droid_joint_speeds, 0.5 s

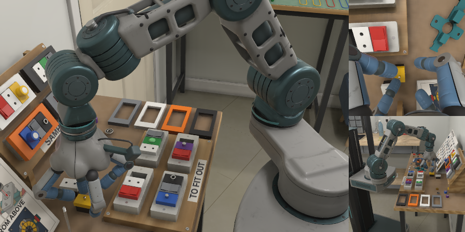R joints 42 -96 28 92 -2 59 -4, 428 244 908, 0 4 -100, 50 87 3, 48, tips 0 -33 129, 32 0 157, 0 34 127, -31 0 157. Torso joints 552. Base. Camera 37 584 1453, 41 -70 -58, -86 -51 0

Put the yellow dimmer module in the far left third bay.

[0.06, 0.08, -0.01, 0.03, -0.17, -0.09, -0.73, 0.70, 0.000, 0.000, 0.000, 0.000, 0.000, 0.000, 0.000, 0.000, 0.000, 0.000, 0.000, 0.000, 0.000, 0.000, 0.000, 0.000]
